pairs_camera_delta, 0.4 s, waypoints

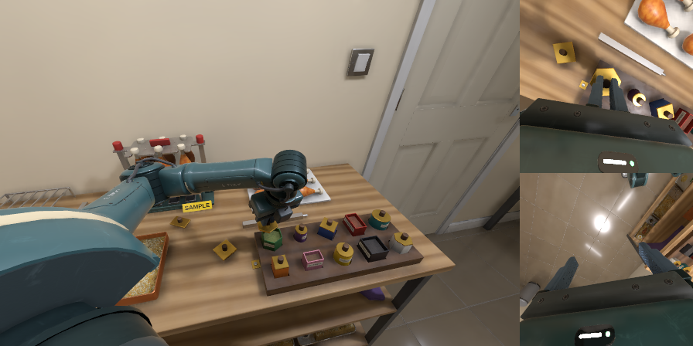R 499 197 56, 0 82 57, -83 -32 47, 110. L 21 121 538, -16 60 78, 89 -25 38, 13. Base. Head 34 34. Camera 524, 0 -82 -57

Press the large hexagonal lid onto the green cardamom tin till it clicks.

R: position x=+0 y=+0 z=+0 | L: position x=+14 y=+1 z=-1 rotation rx=-0.1 ry=-0.1 rz=-0.2 grip=-13 | base forward=+0 left=+0 turn_left=+0.0
